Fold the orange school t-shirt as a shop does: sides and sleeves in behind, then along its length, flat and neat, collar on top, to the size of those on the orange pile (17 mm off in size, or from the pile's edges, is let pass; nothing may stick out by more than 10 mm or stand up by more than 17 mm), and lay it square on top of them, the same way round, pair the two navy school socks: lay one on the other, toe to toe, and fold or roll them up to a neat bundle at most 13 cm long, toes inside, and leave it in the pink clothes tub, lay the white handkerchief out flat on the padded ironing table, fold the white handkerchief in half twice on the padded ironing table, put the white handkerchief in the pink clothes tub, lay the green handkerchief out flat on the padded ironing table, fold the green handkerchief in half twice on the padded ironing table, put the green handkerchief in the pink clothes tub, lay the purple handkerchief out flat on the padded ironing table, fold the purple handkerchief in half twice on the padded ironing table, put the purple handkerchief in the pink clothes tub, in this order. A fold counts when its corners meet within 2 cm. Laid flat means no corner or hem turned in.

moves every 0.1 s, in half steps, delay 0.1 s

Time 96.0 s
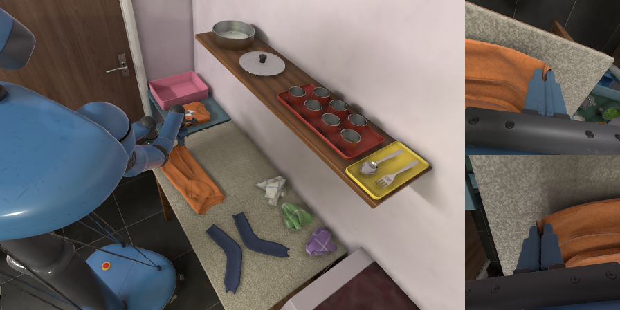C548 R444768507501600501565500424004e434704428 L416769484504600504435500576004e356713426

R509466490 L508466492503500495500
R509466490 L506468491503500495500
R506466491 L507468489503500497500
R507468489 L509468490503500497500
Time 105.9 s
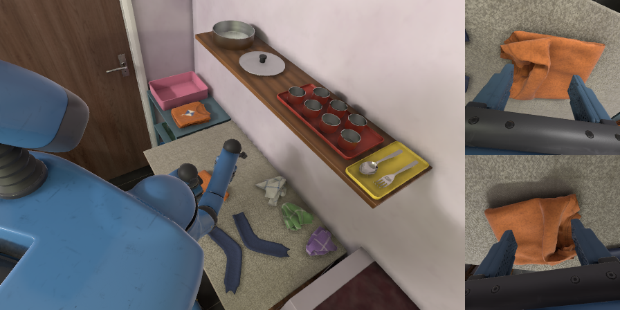C548 R501755443485599506564514425077e486711364 L472754419506597524436486575077e402716364

R492478523490500489509 L487476519487500493509
R492476523490500489500 L487478519487500493500
R492478523492500492500 L487480517489500495500
R495486513495500495500 L493486511
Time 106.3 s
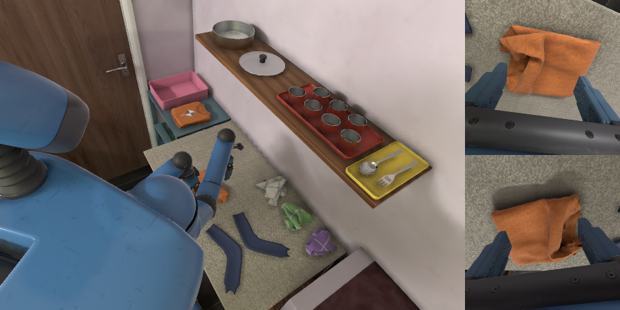C548 R499749449494600498565502424094e484704375 L469749424513598514436498576094e401715369

L500494502498500500500
hold
hold
hold
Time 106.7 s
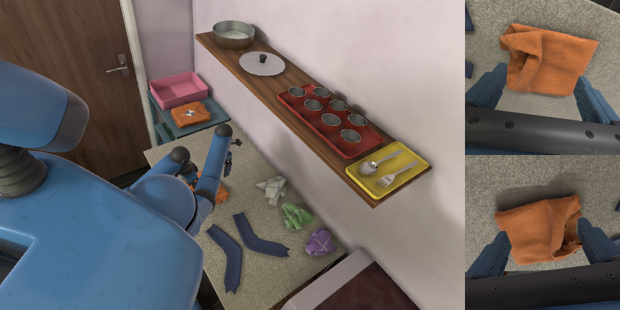C548 R498748450496600496565500424094e484703375 L468748424513598512436499577094e401715370

hold
hold
L499500498
hold
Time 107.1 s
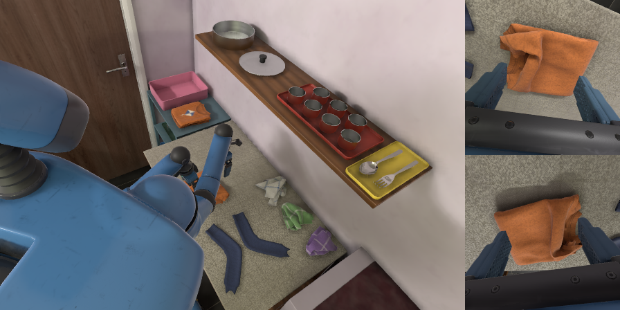C548 R498748450496600497565500424094e484703375 L468748424513598512436499576094e401715369

L500500498
hold
hold
R509516488500500500489 L514514487498498500489
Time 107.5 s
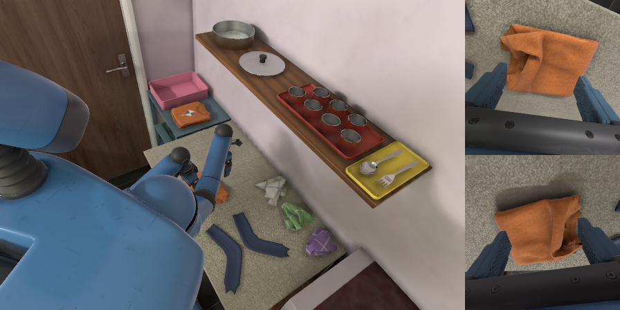C548 R499748450496600497565500424094e484703375 L468748424513598512436499576094e401715369

R521530474500500500478 L528530472498498501478
R526536470 L531536467
R526536470500500500472 L534536465500500502472
R526536470 L532536465
